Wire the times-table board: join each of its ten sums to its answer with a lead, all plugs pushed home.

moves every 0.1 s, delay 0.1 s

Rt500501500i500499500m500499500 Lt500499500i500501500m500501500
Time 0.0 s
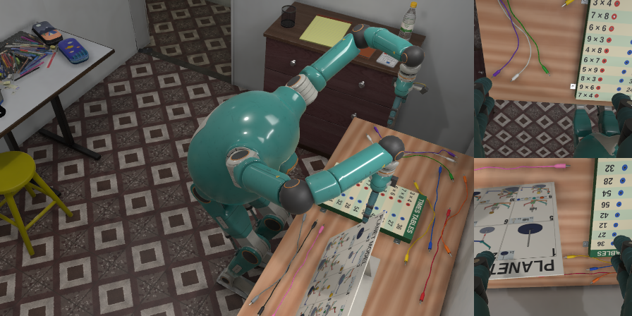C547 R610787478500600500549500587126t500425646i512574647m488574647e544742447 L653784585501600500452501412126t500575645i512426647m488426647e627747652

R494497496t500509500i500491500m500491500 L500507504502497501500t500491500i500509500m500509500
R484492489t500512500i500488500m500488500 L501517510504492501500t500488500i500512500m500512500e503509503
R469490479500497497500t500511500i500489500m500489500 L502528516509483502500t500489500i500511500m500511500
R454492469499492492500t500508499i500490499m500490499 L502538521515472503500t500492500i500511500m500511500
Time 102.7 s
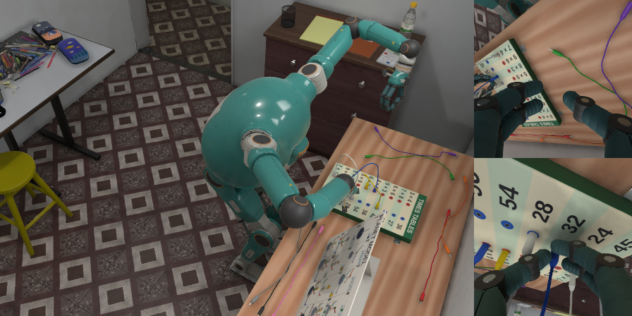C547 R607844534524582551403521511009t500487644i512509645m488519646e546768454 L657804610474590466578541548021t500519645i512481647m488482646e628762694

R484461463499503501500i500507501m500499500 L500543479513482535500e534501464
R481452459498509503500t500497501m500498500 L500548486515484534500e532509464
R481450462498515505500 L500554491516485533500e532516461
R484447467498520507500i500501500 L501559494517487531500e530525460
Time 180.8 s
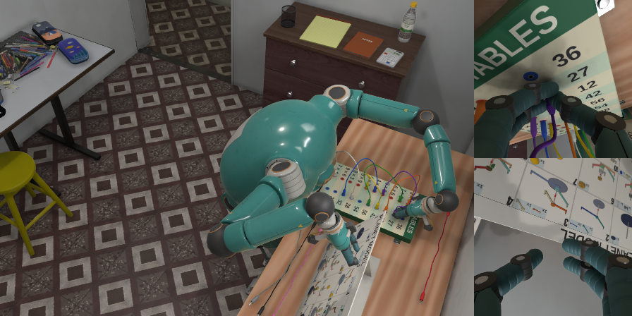C547 R584779426550586497499504600021t500480645i512518646m488519647e495773433 L652847512462583541412482455000t500504643i512498644m488487646e671776559

L500510501t500484491i500510494m500519492
Lt500482490i500512494m500520491
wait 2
L500504500t500491495i500505497m500510496
L500500500t500500499i500499500m500500501
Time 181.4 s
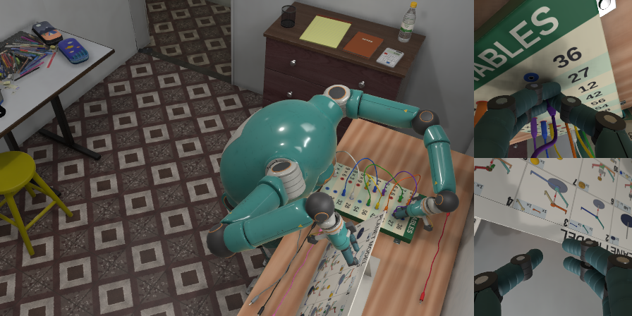C547 R584780426550586497499504600021t500480645i512518646m488519647e495773433 L652847512462583541412482455000t500504642i512500644m488488646e671776559

L500500500t500501500i500498500m500499500
L500500500t500502500i500497500m500498500
L501500500t500503500i500496500m500497499
L502499499t500509501i500488501m500493499
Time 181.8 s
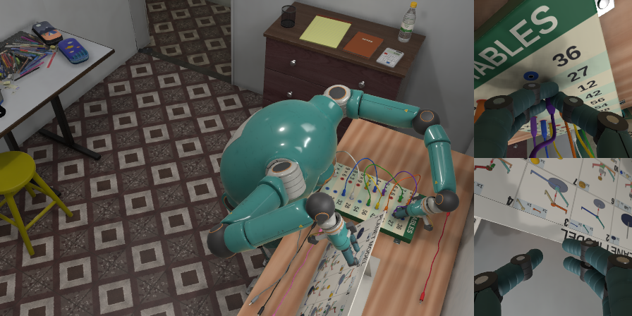C547 R584780426550586497499504600021t500480645i512518646m488519647e495773433 L652846512462583541412482455000t500506643i512497644m488485647e671776559

L504496497t500511502i500487502m500492500
L506489494499501500500t500510502i500488502m500496500
L509469490495502501500m500501501
L512449488490504501500t500504501i500496501e499472505
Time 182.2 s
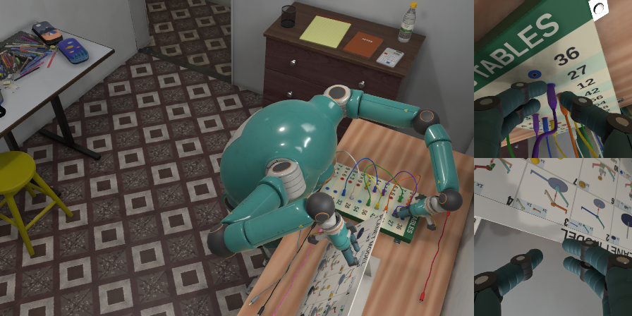C547 R584780426550586497499504600021t500480645i512518646m488519647e495773433 L654843510463583540412481457018t500517644i512484646m488479646e671775559

L513442488485507501500m500502500e500468514
L512443488480510501500e502471520
L512446488475512501500e504474526
L512452488471514500500i500499500
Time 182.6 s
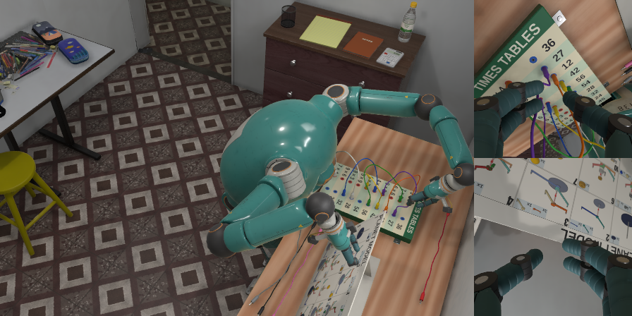C547 R584780426550586497499504600021t500480645i512518646m488519647e495773433 L660818503465591522408471474021t500519645i512482646m488481646e671763564

L511468484469516498500
L509487480470515497500
L507501482478511497500
L504508488486507498500
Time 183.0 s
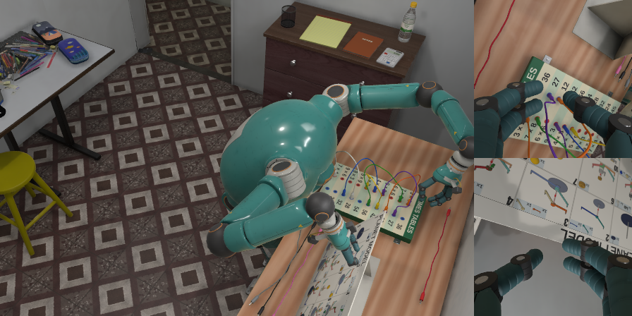C547 R584780426550586497499504600021t500480645i512518646m488519647e495773433 L664807495468594488405469509021t500520645i512481646m488481646e674759576

L501507494493504499500
hold
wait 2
L500501500
hold
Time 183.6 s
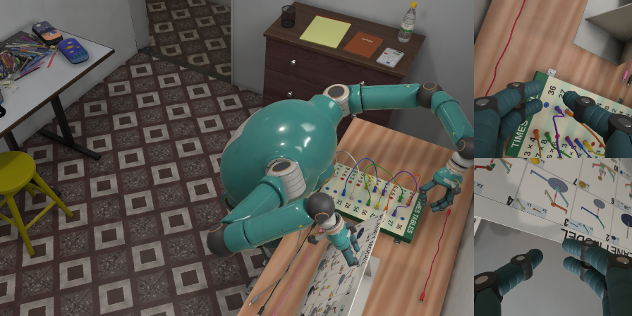C547 R584780426550586497499504600021t500480645i512518646m488519647e495773433 L665809493469593481406472517022t500520645i512481646m488481646e676761579

L500501500
L499501500
hold
hold
hold
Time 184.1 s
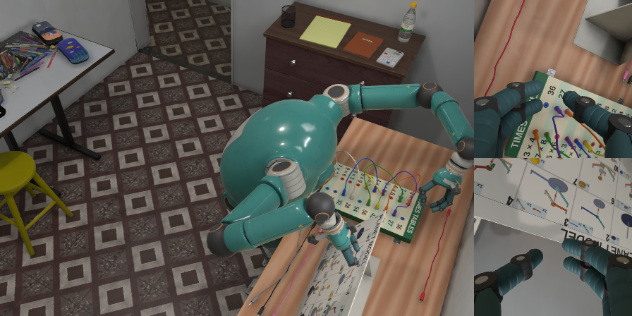C547 R584780426550586497499504600021t500480645i512518646m488519647e495773433 L664809493469593481406472517022t500520645i512481646m488481646e676762579

B500498500
B500492500
B500484500
B500476500
B500472500
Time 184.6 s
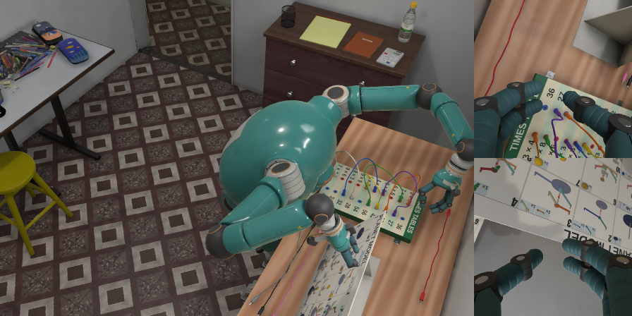C547 R583779424550587496499504600021t500480645i512518646m488519647e493773430 L663809490469593481406472517022t500520645i512481646m488481646e674762576

B499471500
B499473500
B500478500
B500485500
